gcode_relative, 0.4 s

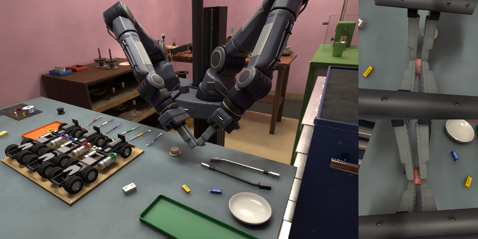R 441 275 60, 3 73 -69, 94 20 26, 9. L 432 301 72, 33 -52 -79, -94 -21 -26, 9. Camera 953 610 426, -73 -54 -42, -59 81 -4

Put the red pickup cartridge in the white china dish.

T1 G91 G1 X-0.2 Y-0.1 Z0.1 A0.0 B0.1 C-0.1 S29.3
T2 G91 G1 X0.0 Y0.0 Z0.0 A0.0 B0.0 C0.0 S0.5
